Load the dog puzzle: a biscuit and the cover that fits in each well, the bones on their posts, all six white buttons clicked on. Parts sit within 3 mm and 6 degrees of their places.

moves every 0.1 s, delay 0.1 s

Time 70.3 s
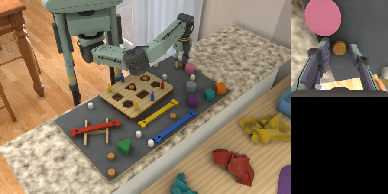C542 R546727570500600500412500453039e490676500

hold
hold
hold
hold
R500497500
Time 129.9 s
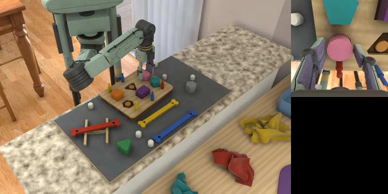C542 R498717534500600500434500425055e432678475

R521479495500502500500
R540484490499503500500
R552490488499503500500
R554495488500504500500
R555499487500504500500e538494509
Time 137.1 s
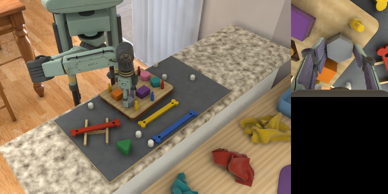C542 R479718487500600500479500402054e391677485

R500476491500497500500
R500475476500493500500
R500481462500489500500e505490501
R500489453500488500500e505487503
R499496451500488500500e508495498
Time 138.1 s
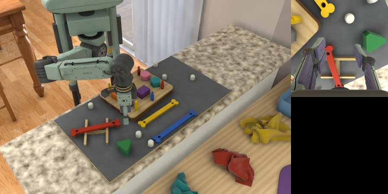C542 R480707449500600501512501401054e400675482

R499511451499488500500e518503493
R500517454499488500500e520511490
R500522464499491500500e514513492
R500523483498496500500
R500517496
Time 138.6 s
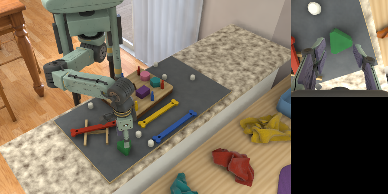C542 R480715427500600501531501405054e410677478

R500508500
hold
hold
hold
R501500500500500500510
hold
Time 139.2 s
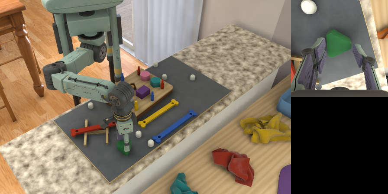C542 R480718427500600500531500405056e409679478

R500500500
hold
R500504500
R500511500
R500514500
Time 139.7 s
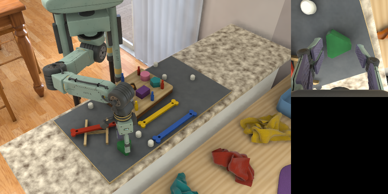C542 R480719427500600500531500405064e409679478

R500510500
R500505500
R500502500
hold
hold
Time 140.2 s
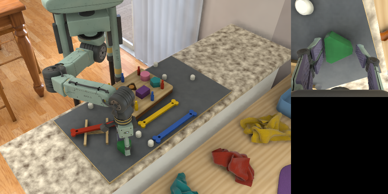C542 R480723427500600500531500405064e408682477

hold
R500500500500499500460
R500500500500499500460
R500500500500500500460
R500500501500500500460
R500500500500500500460
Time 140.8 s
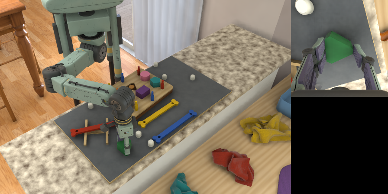C542 R480723427500600500532500405051e408682477

R500500500500500500490
R500500500500500500490
R500500500500500500490
R500491500
R500476500e505486502
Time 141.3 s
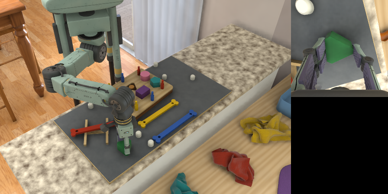C542 R480723427500600500532500405050e408682477

R501464509500498500500e503479505
R501460523500495500500e496479508
R501464538500492500500e488482510
R502473548501491500500e485486510
R502481553501491500500e483490510
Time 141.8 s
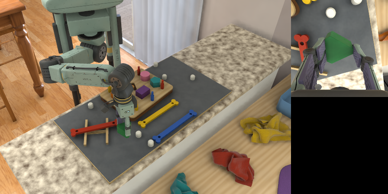C542 R480705438500600499539499408050e406673480

R503486557501491500500e484492509
R503489557501491500500e486494508
R503492558501491500500e488495507
R502494559502491500500e491495507
R502496559502491500500e493495506
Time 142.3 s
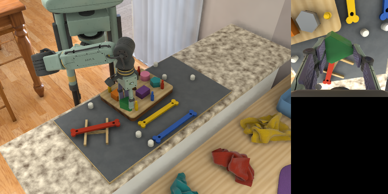C542 R481699468500600499554499416050e398669485

R503499558501492500500e496496504
R503501559501492500500e500496502
R503504559501491500500e502496501
R503508558502491500500e504496500
R503516553502491500500e506498498
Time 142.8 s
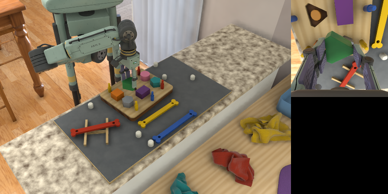C542 R482700502500600499568499426050e396665487

R503526548501491500500e507502496
R502529534501493500500e506505495
R501523516
R500513504
R500505501
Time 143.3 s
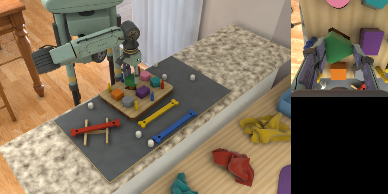C542 R482711516500600500574500433050e399666486

hold
hold
hold
R500506500
R499511500
R499512500
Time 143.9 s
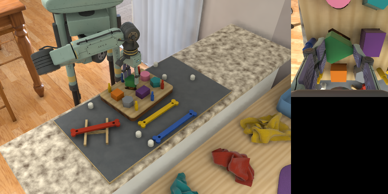C542 R482713516500600500574500433050e398668485

R500509500
R500508500
R500508500
hold
hold
